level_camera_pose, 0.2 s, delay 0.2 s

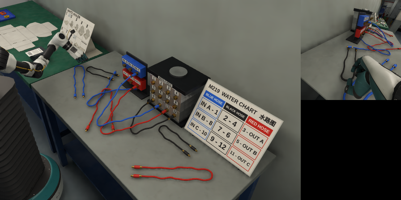R -458 1085 1767, 28 90 34, 77 0 -64, 11, tips 17 29 106, 17 65 107, 6 43 74, -10 40 66, -21 39 59. Base. Camera 2010, 1 64 77, 100 -1 0
R386771692528590534577500436011t500500500i500500500m500500500r500500500l500500500 B500500500

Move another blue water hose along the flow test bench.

R389786695528590534577500436009m500500501r500500501l500500501
